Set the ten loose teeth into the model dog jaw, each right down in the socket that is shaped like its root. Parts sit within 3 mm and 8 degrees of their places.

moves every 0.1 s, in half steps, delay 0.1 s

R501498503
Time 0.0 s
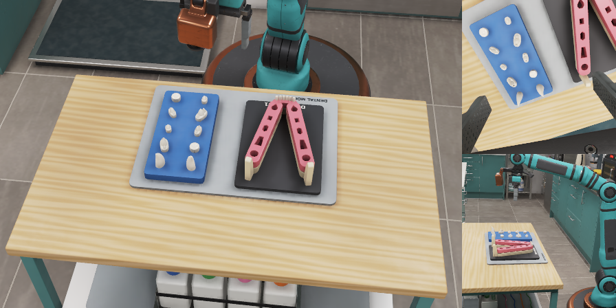C550 R492711505500600500595500470110

R493510501495498502500
R480530498487496502460
R468558496476492505460
R463584493468490507460
R463602493463488509466
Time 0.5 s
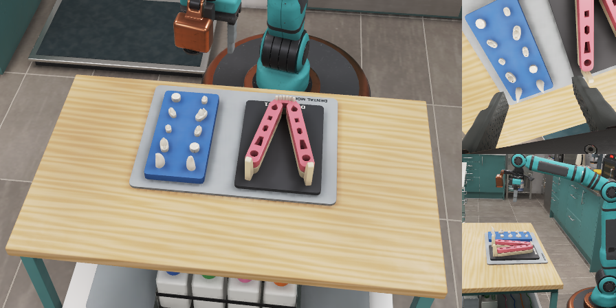C550 R489717504499600493596499472069

R465612492458486509500
R468618491457486511500
R469622490457486511500
R474622485460486510500
R476620482463488509500
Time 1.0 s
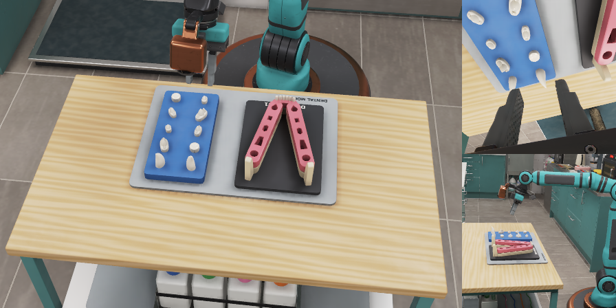C550 R482741502495594465598499482036

R479604479471490507500
R485586478479494504500
R491558483
hold
hold
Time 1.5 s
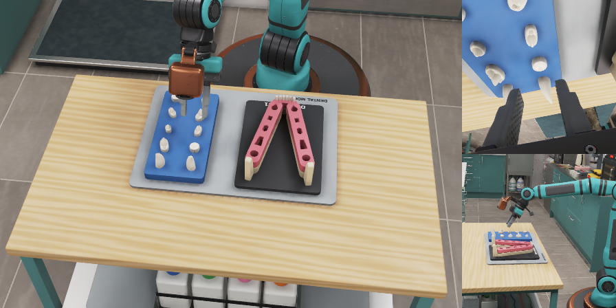C550 R478759497494587450599500488036

R502498501499500502500
R502498501
hold
R501504498
R501522487
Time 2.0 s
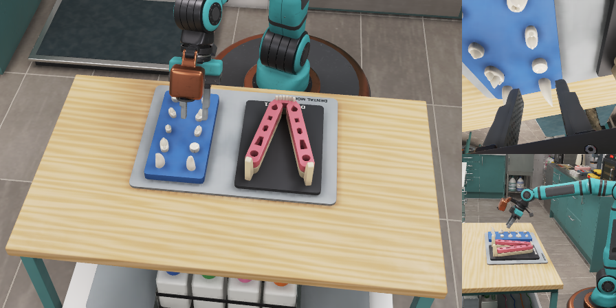C550 R479760497494586450599500488036

R499546474
R498564462
R497572460
R499562465
R499546474
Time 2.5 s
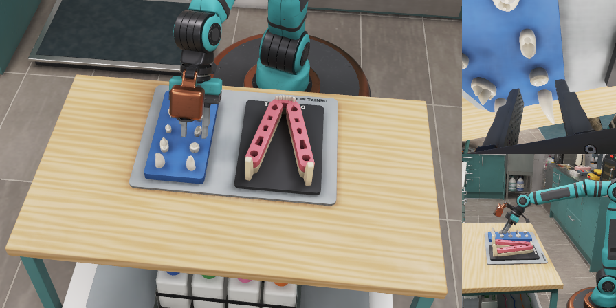C550 R478771491494586450599500488036

R499526486
hold
hold
R502498501500500500481
hold
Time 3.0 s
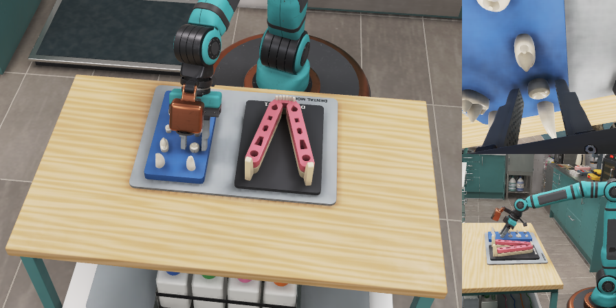C550 R478776488494586450599500488036

hold
hold
hold
R501498503500500500494
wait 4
R502496501
hold
R503496504
hold
R501496503
hold
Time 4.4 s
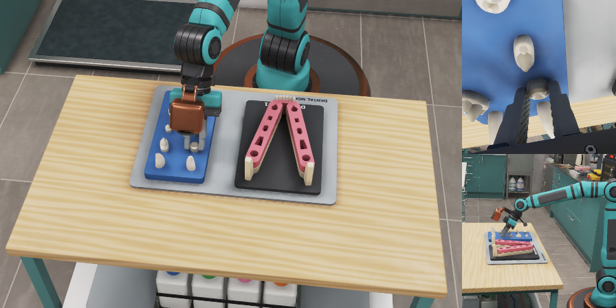C550 R478776489494586450599500488022

hold
R502468501
R507440499
R535422494497496501500
R570424486498492499500
R605438476500488500500
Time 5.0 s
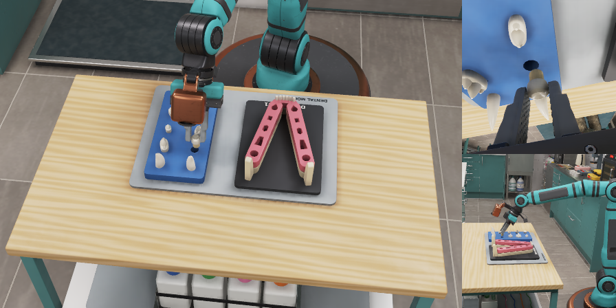C550 R480767488494586450599500488022

R627452470500488500500
R638464470500486500500
R643468470498486499500
R644474468498484499500
R645480466498484499500
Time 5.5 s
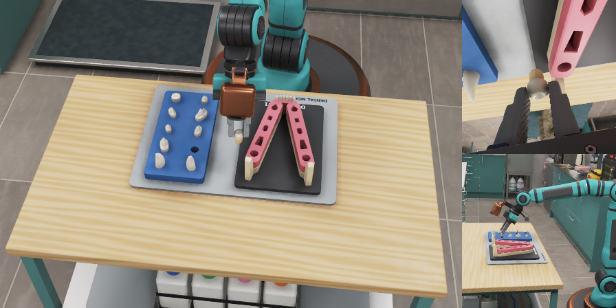C550 R506758482498586449600501497022

R645488466501484498500
R642494467501484498500
R626506472501486498500
R604516478498488499500
R567516487
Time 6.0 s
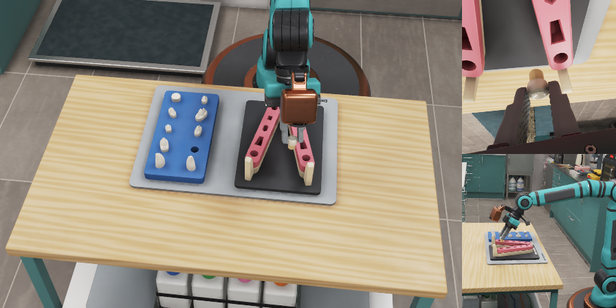C550 R534757475503586450600501508022

hold
hold
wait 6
R497500501
R497504501
R497508501
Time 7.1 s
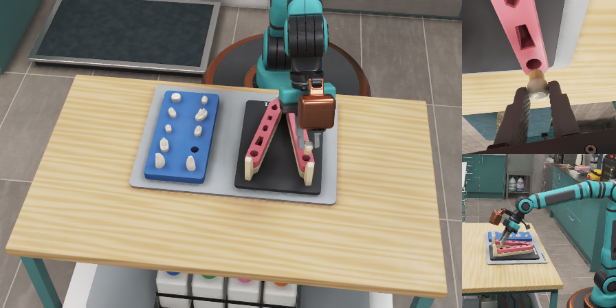C550 R540759474505586449599500510022

R497512501
R499512502
R499514502
R499512502
R499512502
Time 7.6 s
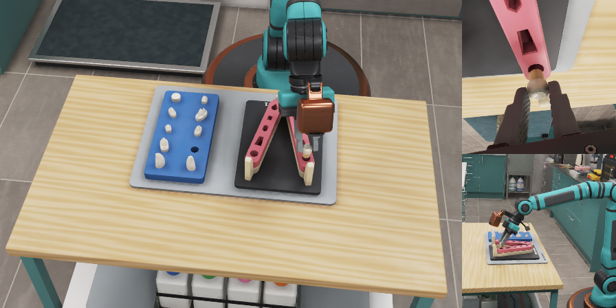C550 R540762474505586449599500510022

R499512502
R499512502
R499514502
R499514502
R499512502
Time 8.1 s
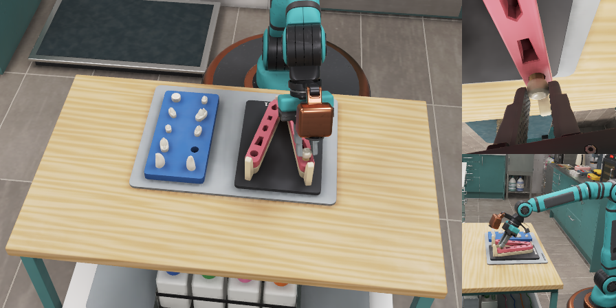C550 R540765474505586449599500510022

hold
hold
hold
R500496504500500500511
hold
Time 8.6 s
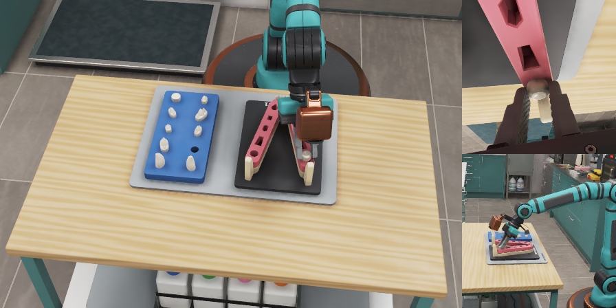C550 R540767473505586449599500510022

hold
hold
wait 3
R499482511
R494466519
R467454534
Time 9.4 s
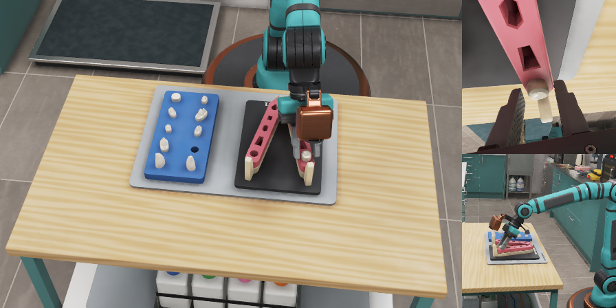C550 R540767474505586449599500510033

R436452545
R404464549
R384474548500498500500
R373488543
R367496540502498501500
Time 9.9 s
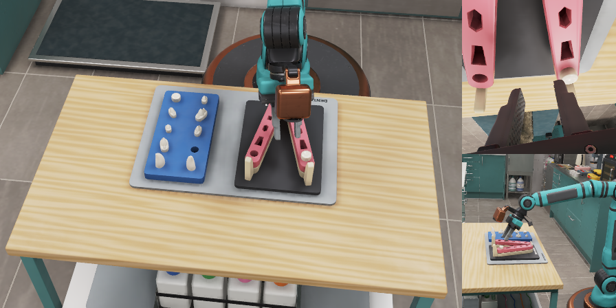C550 R527759482505586449599500510033

R366500539502498501500
R365504537
R364506534500498500500
R365510532
R365512532
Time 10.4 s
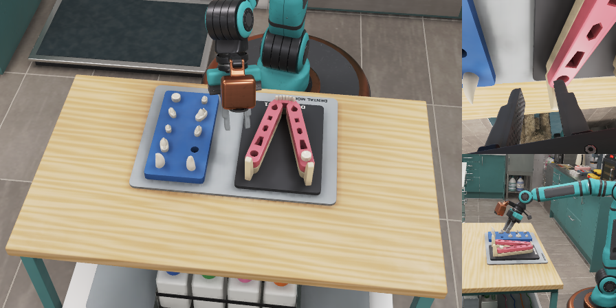C550 R500759489506586450599500512033

R366516531501498503500
R365520528
R368524523
R384530515500498500500
R408534508
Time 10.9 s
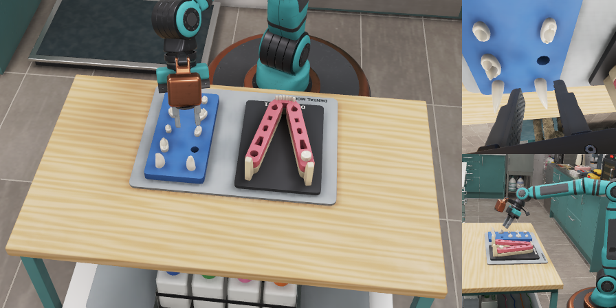C550 R472763494507586450599500513033

R442526505
hold
hold
hold
hold
